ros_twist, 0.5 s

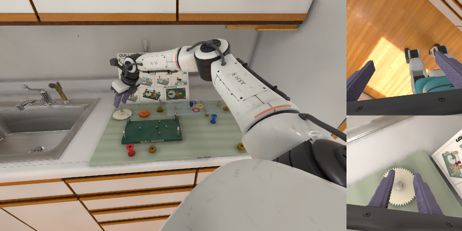R 724 -389 85, 56 7 -82, 12 -99 0, 40. L 319 192 244, 0 0 -100, 0 -100 0, 128. Base. Head -51 35. Camera 125 -69 442, 51 -64 -57, -78 -62 0

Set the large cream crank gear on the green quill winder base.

right_twist: {linear: {x: -0.005, y: 0.004, z: -0.087}, angular: {x: 0.00, y: 0.00, z: 0.00}}
right_gripper: {position: 0.040}
left_twist: {linear: {x: 0.000, y: 0.000, z: 0.000}, angular: {x: 0.00, y: 0.00, z: 0.00}}
left_gripper: {position: 0.128}
cmd_vel: {linear: {x: 0.000, y: 0.000}, angular: {z: 0.000}}
head: {pan: 0.00, tilt: 0.00}
